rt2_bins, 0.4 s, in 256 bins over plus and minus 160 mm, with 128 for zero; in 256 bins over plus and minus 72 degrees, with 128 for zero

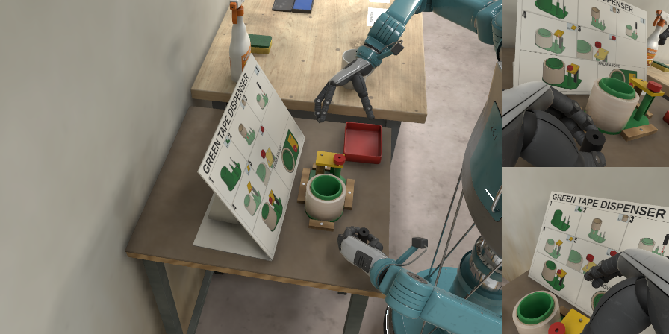R 447 -145 193, -2 64 -77, 100 3 0, 96, tips 15 -12 123, 23 106 124, 6 106 125. L 428 108 58, -28 -79 -54, -94 34 -1, 16, tips 15 -30 124, 23 -61 125, 6 -61 124. Base. Camera 653 776 989, 2 -69 -72, -100 0 -3

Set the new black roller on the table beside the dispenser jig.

0 129 132 124 122 129 125 19 128 134 129 128 119 129 128 121 128 128 128 128 128 128 128 250 128 134 130 128 125 129 128 124 130 128 128 128
